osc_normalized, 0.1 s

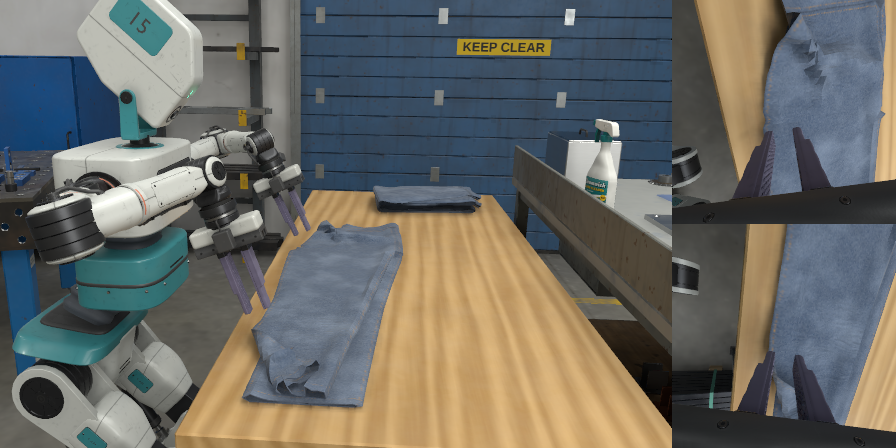R 377 -239 70, 34 1 -94, 94 2 34, 25. L 374 320 64, 42 1 -91, 91 2 42, 25. Base. Camera 629 -1309 517, -9 96 -26, 99 10 1

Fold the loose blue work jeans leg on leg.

[0.008, -0.029, 0.087, -0.007, 0.031, 0.000, 0.60, 0.002, 0.021, 0.078, -0.001, 0.010, -0.001, 0.60, 0.000, 0.000, 0.000]
